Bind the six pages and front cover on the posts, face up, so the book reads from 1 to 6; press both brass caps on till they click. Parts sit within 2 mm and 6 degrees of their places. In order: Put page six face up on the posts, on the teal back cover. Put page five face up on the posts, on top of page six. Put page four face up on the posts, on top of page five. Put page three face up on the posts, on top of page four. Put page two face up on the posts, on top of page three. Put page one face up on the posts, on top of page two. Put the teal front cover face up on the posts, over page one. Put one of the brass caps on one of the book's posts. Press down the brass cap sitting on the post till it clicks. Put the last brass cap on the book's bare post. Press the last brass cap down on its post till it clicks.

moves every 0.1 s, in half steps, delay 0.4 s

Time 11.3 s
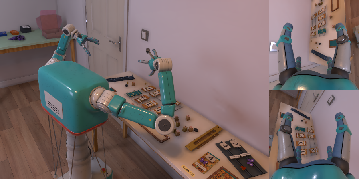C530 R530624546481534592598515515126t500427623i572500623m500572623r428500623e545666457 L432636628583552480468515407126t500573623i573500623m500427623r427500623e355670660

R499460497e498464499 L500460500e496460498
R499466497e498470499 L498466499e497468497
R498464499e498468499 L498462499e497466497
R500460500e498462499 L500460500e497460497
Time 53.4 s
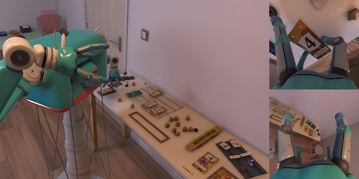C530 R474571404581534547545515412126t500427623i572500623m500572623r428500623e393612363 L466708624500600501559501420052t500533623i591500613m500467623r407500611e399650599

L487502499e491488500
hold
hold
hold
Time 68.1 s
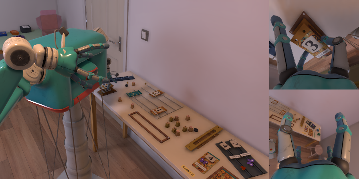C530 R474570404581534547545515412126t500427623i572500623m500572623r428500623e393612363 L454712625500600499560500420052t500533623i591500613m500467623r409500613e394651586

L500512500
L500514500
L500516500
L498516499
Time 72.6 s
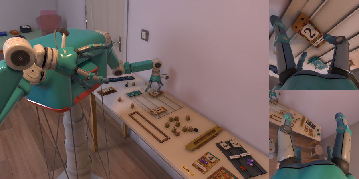C530 R474571404581534547545515412126t500427623i572500623m500572623r428500623e393612363 L549712619500600500563500422066t500540623i592500612m500460623r408500612e478664609

L499508502t500499500m500501500
L498518504t500494499i504500497m500508499r497500497
L499524502497498501500t500498500i504500496m500502500r496500496
L499526502t500493498i503500497m500510498r497500497
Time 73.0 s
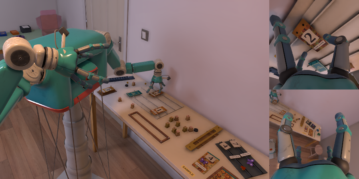C530 R474571404581534547545515412126t500427623i572500623m500572623r428500623e393612363 L551713619500600500563500422066t500540623i592500612m500460623r408500612e480664608

L497524501500500500500t500501500i502500498m500498500
L498518499
L498510499
L500502500
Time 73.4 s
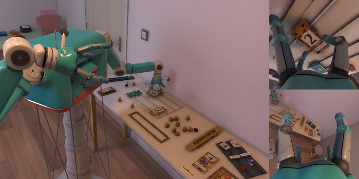C530 R474571404581534547545515412126t500427623i572500623m500572623r428500623e393612363 L551716620500600500563500423059t500536623i594500611m500464623r408500612e480664608

hold
hold
Lt500495500m500504500r495500496
hold
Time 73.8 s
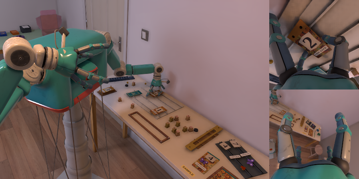C530 R474571404581534547545515412126t500427623i572500623m500572623r428500623e393612363 L551721619500600500563500423060t500537623i596500609m500464623r408500613e480665607

hold
Lt500497500m500504500
Lm500502500r499500499
Li498500502r501500501
Li496500503m500503500
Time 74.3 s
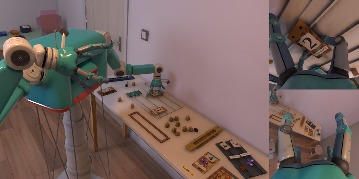C530 R474571404581534547545515412126t500427623i572500623m500572623r428500623e393612363 L551721619500600500563500423058t500535623i596500609m500464623r407500612e480665607

Lr502500501
Lt500498499i497500503
Lr501500501
Li499500501r502500502
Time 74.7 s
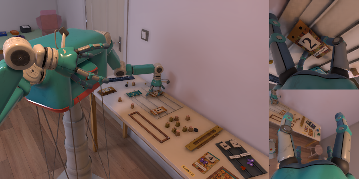C530 R474571404581534547545515412126t500427623i572500623m500572623r428500623e393612363 L551721620500600500563500423053t500532623i596500609m500466623r405500609e480665607

L500488500
L500472500t500498500i501500499r502500501
L496458500i499500500r499500499e495494515
L491450500
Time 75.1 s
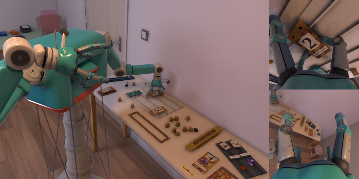C530 R474571404581534547545515412126t500427623i572500623m500572623r428500623e393612363 L551721620500600500563500423053t500532623i593500612m500466623r407500611e480665607

L469452501i499500501r501500500
L437462502
L414478500500502500500
L403488500
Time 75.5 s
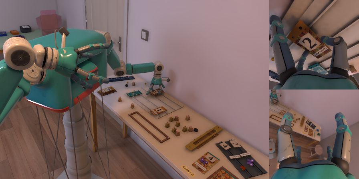C530 R474571404581534547545515412126t500427623i572500623m500572623r428500623e393612363 L551716619500600500563500423053t500532623i592500612m500466623r409500613e479664608

L400494503
L400498503501502503500
L401498501e403496502
L401498501
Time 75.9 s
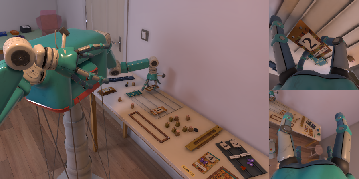C530 R474571404581534547545515412126t500427623i572500623m500572623r428500623e393612363 L539708620501600500563499422053t500532623i591500613m500466623r410500613e468666611

L400500503
L401500501500502500500
L403500502
L400500503
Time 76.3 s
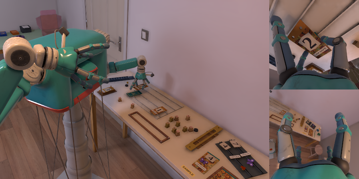C530 R474571404581534547545515412126t500427623i572500623m500572623r428500623e393612363 L516707620500600500562500422053t500532623i591500613m500466623r410500613e446667611

L401498501e404464474
L401498501
L399500500497502501500
L401504501
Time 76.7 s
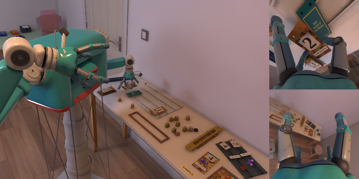C530 R474571404581534547545515412126t500427623i572500623m500572623r428500623e393612363 L494707620500600501562500421053t500532623i591500613m500466623r410500613e424663608

L404506502
L411508503e446474427
L428510500e468492426
L450508499e477486459
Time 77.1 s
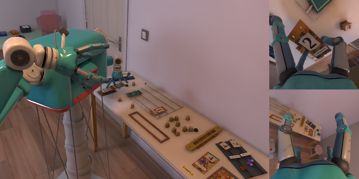C530 R474571404581534547545515412126t500427623i572500623m500572623r428500623e393612363 L475707620500600500562500421053t500532623i591500613m500466623r410500613e403654600

L471504502e483480490
L486502502
hold
hold
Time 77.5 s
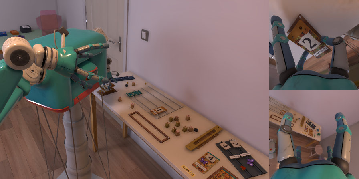C530 R474571404581534547545515412126t500427623i572500623m500572623r428500623e393612363 L453709620500600499561499421053t500532623i591500613m500466623r410500613e391648585

hold
hold
L510500507
L518502515500502500500e518520508
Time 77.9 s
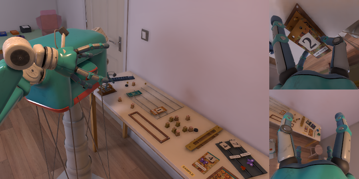C530 R474570404581534547545515412126t500427623i572500623m500572623r428500623e393612363 L449710621500600499561500421053t500532623i591500613m500466623r410500613e389645584

L519506515e521526503
L516508514e518524499
L509508509
L503508503
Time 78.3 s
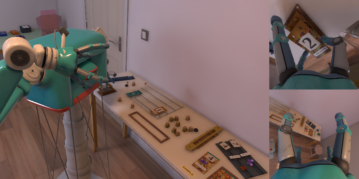C530 R474571404581534547545515412126t500427623i572500623m500572623r428500623e393612363 L449710621500600499561500421053t500532623i591500613m500466623r410500613e389646585

L499508502
L500510500501500498500
L501512498
L501514498
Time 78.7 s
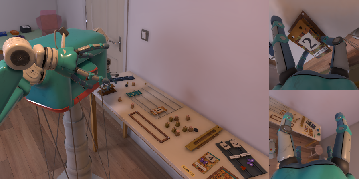C530 R474571404581534547545515412126t500427623i572500623m500572623r428500623e393612363 L453712624500600499560500420053t500532623i591500613m500466623r410500613e394651586

L500516500
L499516502
L500508500
hold
